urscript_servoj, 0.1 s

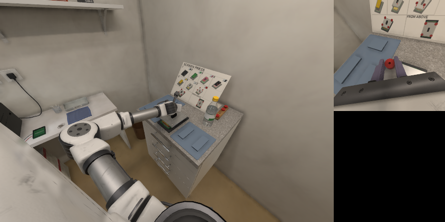R joints -85 98 100 111 139 41 -68, 822 279 83, 81 19 -55, 23 -97 0, 27. Torso joints 626. Base. Camera 245 39 557, 68 36 -64, 46 -89 0
servoj([-1.4804, 1.7108, 1.7473, 1.9368, 2.4195, 0.7117, -1.1938])
rq_move(193)
set_torso([0.626])
set_base([0.000, 0.000, 0.0000])

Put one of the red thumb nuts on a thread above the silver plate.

servoj([-1.4566, 1.7010, 1.7510, 1.9001, 2.4171, 0.7032, -1.1817])
rq_move(212)
set_base([0.000, 0.000, -0.0001])
